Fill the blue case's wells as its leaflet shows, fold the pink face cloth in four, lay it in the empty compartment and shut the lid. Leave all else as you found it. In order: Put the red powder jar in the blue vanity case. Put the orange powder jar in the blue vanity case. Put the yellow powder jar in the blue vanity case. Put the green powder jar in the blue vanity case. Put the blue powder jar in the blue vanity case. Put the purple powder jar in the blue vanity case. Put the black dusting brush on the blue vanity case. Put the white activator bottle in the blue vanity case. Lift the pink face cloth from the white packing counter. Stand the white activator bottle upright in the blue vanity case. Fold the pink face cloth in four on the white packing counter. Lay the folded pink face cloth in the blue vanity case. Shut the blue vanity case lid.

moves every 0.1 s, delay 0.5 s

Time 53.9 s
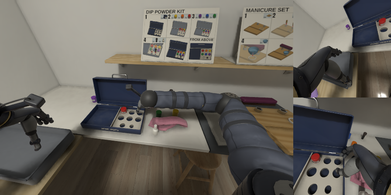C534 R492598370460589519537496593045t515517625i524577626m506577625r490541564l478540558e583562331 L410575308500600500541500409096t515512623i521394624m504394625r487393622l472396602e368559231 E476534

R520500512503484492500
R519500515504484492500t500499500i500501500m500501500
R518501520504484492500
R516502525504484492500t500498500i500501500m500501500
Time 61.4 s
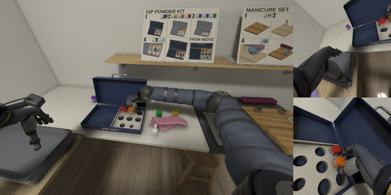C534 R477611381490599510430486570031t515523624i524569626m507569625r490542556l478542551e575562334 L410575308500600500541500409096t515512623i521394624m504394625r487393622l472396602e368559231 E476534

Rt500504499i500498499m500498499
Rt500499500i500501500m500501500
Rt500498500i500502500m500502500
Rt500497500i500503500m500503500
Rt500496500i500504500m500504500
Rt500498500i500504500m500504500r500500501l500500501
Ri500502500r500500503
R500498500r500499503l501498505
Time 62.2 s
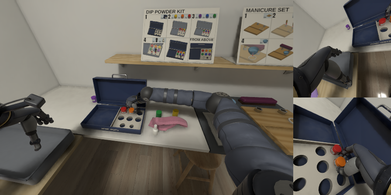C534 R476612381490599510430486570034t515521624i524571626m506570625r490542556l478542551e575563334 L410575308500600500541500409096t515512623i521394624m504394625r487393622l472396602e368559231 E476534

R501490499r500498507l501498505
R503480498500501499500m500501500r500499505l500500503
R514477493502502495500r500499504l500500503
R527479488504503491500t500499500i499501500m500501500r500500502
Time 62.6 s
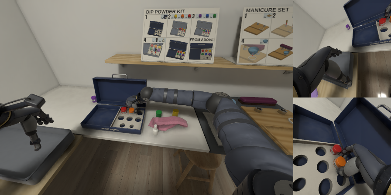C534 R476612381490599510430486570042t515518624i524575626m506575625r490542558l478542552e575563334 L410575308500600500541500409096t515512623i521394624m504394625r487393622l472396602e368559231 E476534

R538482486505504489500m500501500r500500502
R544486486505505489500t500498500i500502500m500502500l500500501
R548491488504506491500l500499501e531488485
R550495492502506494500t500498500i500502500
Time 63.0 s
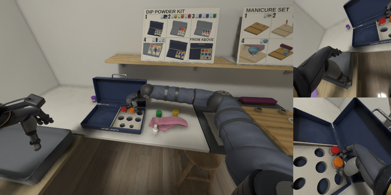C534 R479606380493599511431487571042t515518624i524575626m506576625r490540564l478540557e577560334 L410576308500600500541500409096t515512623i521394624m504394625r487393622l472396602e369559231 E476534

R551497495501506496500m500501500
R552500498501505496500t500498500i500502500m500502500
R551503502502504493500
R550504506502503491500t500498500i500502500
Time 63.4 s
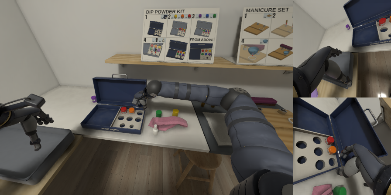C534 R498599375508598519434491575046t515517624i524577626m506578626r490540566l478539559e589554329 L410575308500600500541500409096t515512623i521394624m504394625r487393622l472396602e368559231 E476534

R549503508502501491500
R549501509501500493500t500498500m500501500
R547499509499499496500
R542499508
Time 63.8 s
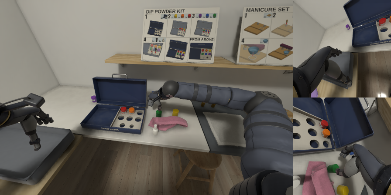C534 R520599374517596520440494579049t515515624i524579626m506579626r490540566l478539559e603554319 L410575308500600500541500409096t515512623i521394624m504394625r487393622l472396602e368559231 E476534

R528504505
R513509503
R504508501
hold
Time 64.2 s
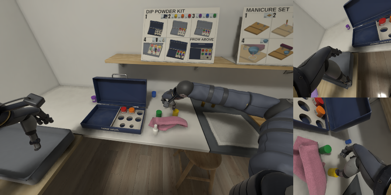C534 R542599378526594521440499580052t514513624i524580626m506580626r490540566l478539559e614555309 L410575308500600500541500409096t515512623i521394624m504394625r487393622l472396602e368559231 E476534

hold
hold
R499506500t501501500
R499513501t501502500i500499500m500499500
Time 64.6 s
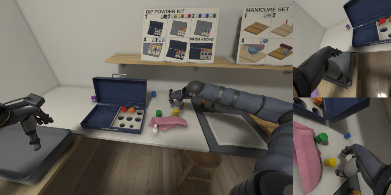C534 R550602379527594521439499579053t514513624i524580626m506581626r490540566l478539559e618556304 L410575308500600500541500409096t515512623i521394624m504394625r487393622l472396602e368559231 E476534

R499519501t500501500
R499520500t500501500e498500503
R499518500t500501500m500499500
R499515499
R499509499
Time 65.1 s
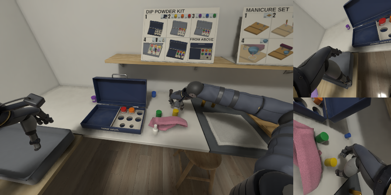C534 R550603379527594521439499580053t515513624i524580626m506581626r490540566l478539559e618556304 L410575308500600500541500409096t515512623i521394624m504394625r487393622l472396602e368559231 E476534

hold
hold
Rt500504500i500496500m500495500
Rt500505500i500495500
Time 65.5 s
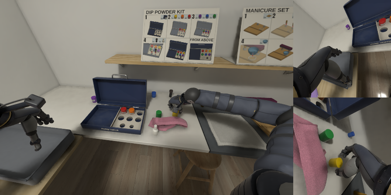C534 R549613380527594521439499580050t515514624i524579626m506579626r490540566l478539559e617558305 L410576308500600500541500409096t515512623i521394624m504394625r487393622l472396602e368559231 E476534

Ri500494500m500495500
Rt500504500i500494500m500494500
Rt500504500i500494500m500494500
Rt500504500i500494500m500494500
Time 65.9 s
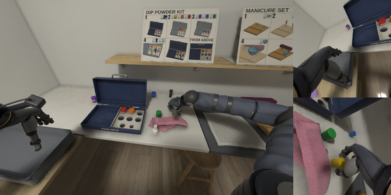C534 R549614379527594521439499580048t515515624i524578626m506578626r490540566l478539559e617558305 L410576308500600500541500409096t515512623i521394624m504394625r487393622l472396602e368559231 E476534

Rt500499500i500494500m500499500
Rt500503499i500498499m500498499
Rt500510498i500497499m500496498r500500499l501501499
Rt501513498i499497499m500495498r500500497l501501497
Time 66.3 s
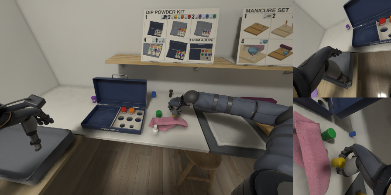C534 R549614379527594521439499580035t515521625i524571626m506570626r490540566l478539559e617558305 L410576308500600500541500409096t515512623i521394624m504394625r487393622l472396602e368559231 E476534

R500498500i499496499
R499489500i499495498m500494498r500500497l501500497
R495479500r500500497
R483472500500498499500i500495499l500500498
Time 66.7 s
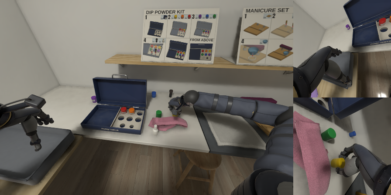C534 R549614379527594521439499580034t515520624i524568626m506569625r490540566l478539559e617558305 L410576308500600500541500409096t515512623i521394624m504394625r487393622l472396602e368559231 E476534

R469470500500497499500r500500497l500500498
R459472499500498499500e477491525
R454476498501498499500i499495499r500501497l500501498e471490529
R450482495502499499500e467492530
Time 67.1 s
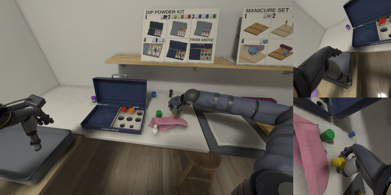C534 R548610379527594521439499580032t515522624i524568625m507569625r490540562l479540556e617557305 L410576308500600500541500409096t515512623i521394624m504394625r487393622l472396602e368559231 E476534

R449488493502500498500e463492530
R448494494502501499500t501512498r499501499l500501499e459493529
R447499497502502500500r499501499e456495527
R448505500501502501500i499494499l500501499
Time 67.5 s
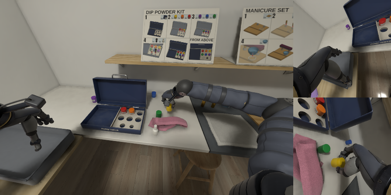C534 R532598379527594523436500577032t515521624i524568625m507569625r490540559l479540553e608554315 L410576308500600500541500409096t515512623i521394624m504394625r487393622l472396602e368559231 E476534

R450509503499502501500r500501499
R457515506498501502500
R466519507497500502500
R482521505t501514497i499493498m499493498r500501499
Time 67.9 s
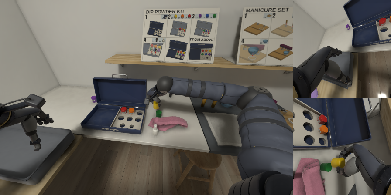C534 R510594377529592525438499578032t515522624i524568625m507569625r490542557l478541552e590551328 L410575308500600500541500409096t515512623i521394624m504394625r487393622l472396602e368559231 E476534

R494520501t501515497
R500512500
hold
hold
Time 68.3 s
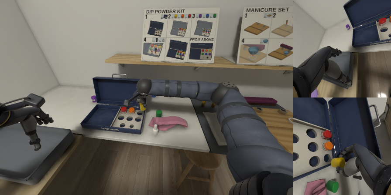C534 R491600379528594521439500579032t515522624i524568625m507569625r490542556l478542551e573553335 L410575308500600500541500409096t515512623i521394624m504394625r487393622l472396602e369559231 E476534

hold
hold
hold
hold
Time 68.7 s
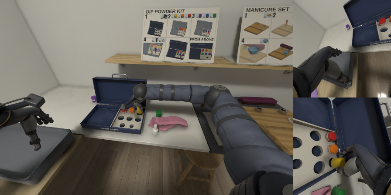C534 R489606379527594521439500579031t515522624i524568625m506568625r490543556l478542551e571556335 L410575308500600500541500409096t515512623i521394624m504394625r487393622l472396602e368559231 E476534

R500501499
R499503499
R499505499
R499506500
R499508500e499500501
R500509500
R500509500
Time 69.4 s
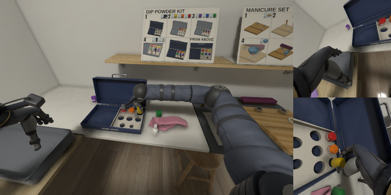C534 R489606379527594521439500579031t515522624i524568625m506568625r490543556l478542551e571556335 L410575308500600500541500409096t515512623i521394624m504394625r487393622l472396602e368559231 E476534

R500509499
R500505500
hold
hold
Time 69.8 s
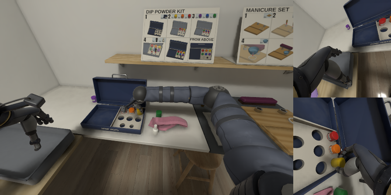C534 R489609379527594521439500579031t515522624i524568625m506568625r490543556l478542551e570557335 L410575308500600500541500409096t515512623i521394624m504394625r487393622l472396602e368559231 E476534

hold
Rt500508498i499497499m500497499
Rt500499500i500499500m500499500
Rt500498500i500501500m500501500
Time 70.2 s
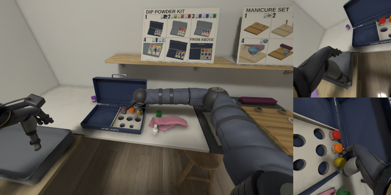C534 R489612379527594521439500579031t515522624i524568625m506568625r490543556l478542551e570558336 L410575308500600500541500409096t515512623i521394624m504394625r487393622l472396602e368559231 E476534

Rt500498500i500503500m500503500
Rt500497500i500504500m500504500
Ri500504500m500504500
Rt500499500m500502500
Ri500501500
R500495499
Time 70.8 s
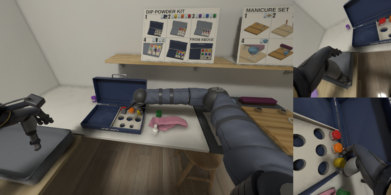C534 R489612379527594521439500579034t515519625i524568625m506569625r490543556l478542551e570558336 L410575308500600500541500409096t515512623i521394624m504394625r487393622l472396602e368559231 E476534

R500484499
R507474497498498502500t500499500i500503500m500503500r500499502l500500502
R518468493496493505500r500498506l501498505
R531469491494489508500t500498500i500504500m500504500r500499504l500499503
R542475491493487508500r500499502l500498505
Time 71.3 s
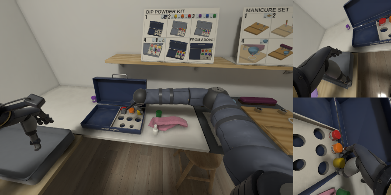C534 R489612379527594521439500579041t515517624i524573625m506573625r490543556l478542551e570558336 L410575308500600500541500409096t515512623i521394624m504394625r487393622l472396602e368559231 E476534

R545485494491487508500t500498500i500503500m500503500r500498504
R540493498490487508500l501499503e542499474
R535501503490487507500t500498500i500503500m500502500l501500502
R535507506490488506500t500498500r500500502
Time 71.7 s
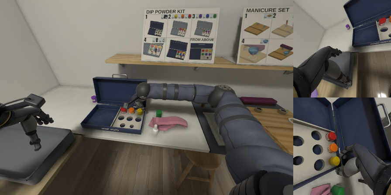C534 R494601377521596519434499575044t515517624i524576625m506576625r490541560l478541554e582554332 L410576308500600500541500409096t515512623i521394624m504394625r487393622l472396602e369559231 E476534

R531513506492490505500m500501500
R520516504495494503500r500501501
R508512502r500501501
R502506500
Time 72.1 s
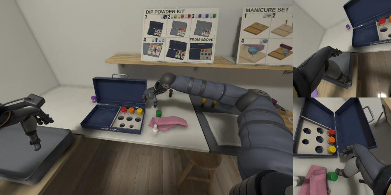C534 R511595375506599510420499561049t515515624i524579625m506579625r490539564l478539558e601554321 L410575308500600500541500409096t515512623i521394624m504394625r487393622l472396602e368559231 E476534

hold
hold
hold
R499506500
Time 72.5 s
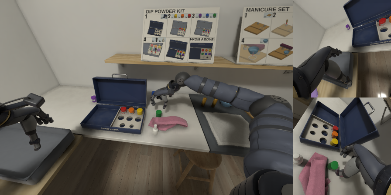C534 R521600377500600500414500551052t515513624i524580625m506580625r490540565l479539559e605557317 L410575308500600500541500409096t515512623i521394624m504394625r487393622l472396602e368559231 E476534

R499514500t500501500m500499500
R499519500i500499500
R499520500
R499518500t500506500i500497500m500497500r500500499
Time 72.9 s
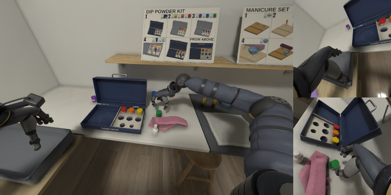C534 R522601377500600500414500551052t515513624i524581625m506580625r490540566l479539559e606557317 L410575308500600500541500409096t515512623i521394624m504394625r487393622l472396602e368559231 E476534

R499515500t500501500i500499500m500499500r499500500
R500508500r500500501
R500503500r500500501
hold
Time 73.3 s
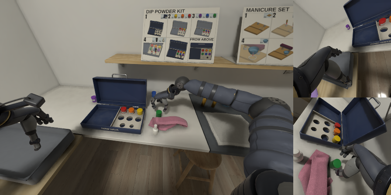C534 R521607377500600500414500551051t515514624i524580625m506580625r490540566l479539559e605559317 L410575308500600500541500409096t515512623i521394624m504394625r487393622l472396602e368559231 E476534

Rt500504500i500496500m500495500
Rt500505500i500495500
Rt500505500i500495500m500495500
Rt500504500i500495500m500495500
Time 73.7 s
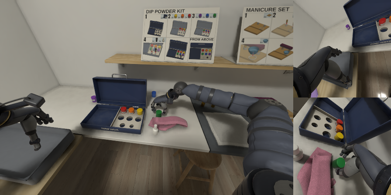C534 R521612377500600500414500551048t515515624i524579625m506578625r490540566l479539559e605560317 L410575308500600500541500409096t515512623i521394624m504394625r487393622l472396602e368559231 E476534

Rt500504500i500495500m500495500
Rt500504500i500495500m500495500
Rt500500499i500495500m500494500
Rt500503499i500499499m500498499
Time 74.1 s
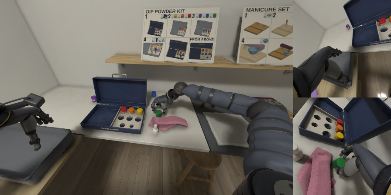C534 R521612377500600500414500551040t515519624i524574625m506573625r490540566l479539559e605560317 L410575308500600500541500409096t515512623i521394624m504394625r487393622l472396602e368559231 E476534

Rt501510498i499498499m500497498r500500498l500500499
Rt501517497i499496499m500496498r500500497l500500497
R500498500t501516497i499494499m500494498r500500497l501500497
R498489499i499493499m500493498r500500497
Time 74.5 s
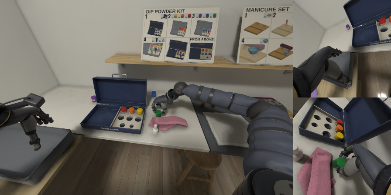C534 R521612377500600500414500551033t515521625i524569626m506568626r490540566l479539559e605560317 L410575308500600500541500409096t515512623i521394624m504394625r487393622l472396602e368559231 E476534

R494479499500501500500i499492498r500500497l501501498
R481474496500504500500r500500497l500500498
R468473493501508500500r500500497l500500498e484489514
R458474491501512499500r500500497l500500498e476486518
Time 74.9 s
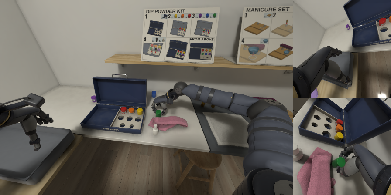C534 R521612377500600500414500551031t515523624i524570625m506569625r490540564l479539557e605560317 L410575308500600500541500409096t515512623i521394624m504394625r487393622l472396602e368559231 E476534

R454476490501514499500
R451481491502516499500r500501498l500501498
R449486492502517499500
R448494493501517500500
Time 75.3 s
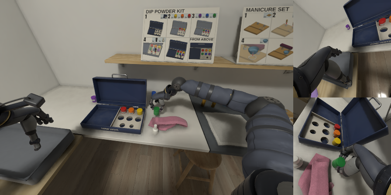C534 R513602375500600500417500556031t515523624i524569625m506569625r490540560l479540554e601557321 L410575308500600500541500409096t515512623i521394624m504394625r487393622l472396602e368559231 E476534

R447500495500515501500t500514497r499501499l500501499e448494519
R447505497499512502500e448496515
R449508497499509502500e449499511
R456514497499506501500i499493499r500501499
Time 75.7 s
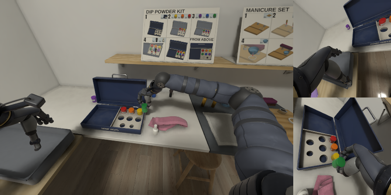C534 R493594372502600503432500573031t515523624i524569625m506569625r490541558l479541552e586552330 L410575308500600500541500409096t515512623i521394624m504394625r487393622l472396602e368559231 E476534

R465517497499504501500
R480520499
R494519500500501501500
R501512500
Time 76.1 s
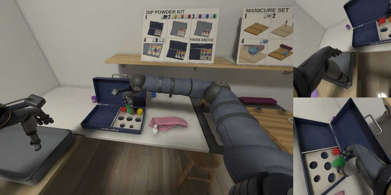C534 R473596370501600501445500584031t515523624i524569625m506569625r490541557l478542551e569551336 L410576308500600500541500409096t515512623i521394624m504394625r487393622l472396602e368559231 E476534

hold
hold
hold
hold
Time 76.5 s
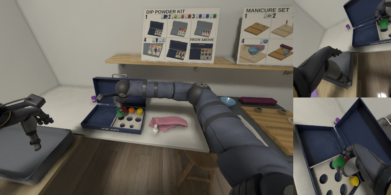C534 R460604369500600500450500587031t515523624i524569626m506569625r490542556l478542551e553555338 L410576308500600500541500409096t515512623i521394624m504394625r487393622l472396602e369559231 E476534

hold
hold
R500501500
R499503499
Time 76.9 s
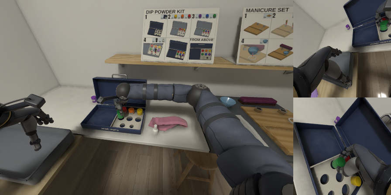C534 R460605369500600500450500587031t515523624i524569626m506569625r490542556l478542551e554556338 L410576308500600500541500409096t515512623i521394624m504394625r487393622l472396602e368559231 E476534

R499505499
R500507499
R500508499
R500509500
R500509500
R500508500
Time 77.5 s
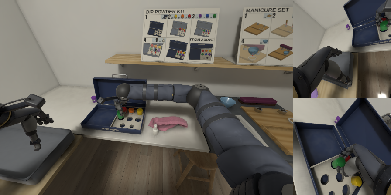C534 R460606369500600500450500587031t515523624i524569626m506569625r490542556l478542551e553556338 L410576308500600500541500409096t515512623i521394624m504394625r487393622l472396602e368559231 E476534

hold
R500501500
hold
hold
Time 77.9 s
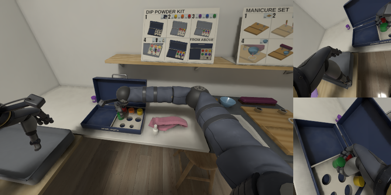C534 R460610369500600500450500587031t515523624i524569626m506569625r490542556l478542551e553558338 L410576308500600500541500409096t515512623i521394624m504394625r487393622l472396602e368559231 E476534

Rt501507499i500496499m500496499
Rt500501500i500499500m500499500
Rt500499500i500502500m500502500
Rt500498500i500503500m500503500
Rt500497500i500504500m500504500
Rt500497500
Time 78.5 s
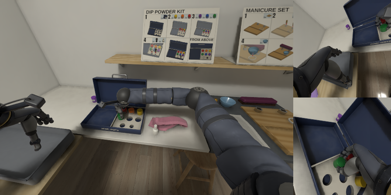C534 R460611369500600500450500587031t515523624i524569626m506569625r490542556l478542551e553559338 L410576308500600500541500409096t515512623i521394624m504394625r487393622l472396602e368559231 E476534

Rt500498500i500503500m500503500r500499502l500499501
Rr500498503l500500503
Ri500501500r500499506l500499504
Rl501497504
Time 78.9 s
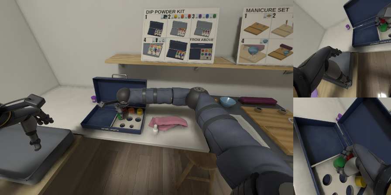C534 R460611369500600500450500587036t515521624i524572626m506571626r490542556l478542551e553559338 L410576308500600500541500409096t515512623i521394624m504394625r487393622l472396602e368559231 E476534

R501495500r500500503l501498503
R501486499r500500502l501499504e500490501
R509479498r500500502e508487500
R523478495502500501500r500500502e525488498
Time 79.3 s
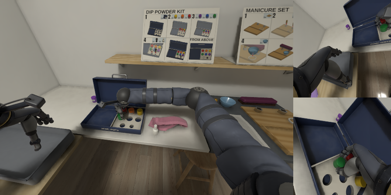C534 R460611369500600500450500587042t515518624i524575626m506575626r490540559l478541553e553559338 L410576308500600500541500409096t515512623i521394624m504394625r487393622l472396602e368559231 E476534

R537483493503500503500m500501500r500500502
R546488494503501503500
R550491498503501503500t500499500i500501500r500500501
R551496502505501502500
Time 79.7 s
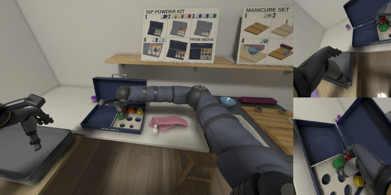C534 R460607368500600500450500587042t515518624i524575626m506575626r490540563l479539558e554557338 L410576308500600500541500409096t515512623i521394624m504394625r487393622l472396602e368559231 E476534

R550500506505501501500t500498500i500502500m500501500e549501481
R549500511505501502500i500501500e546502478
R548502517506501502500i500501500m500502500e542502476
R545505523506501501500
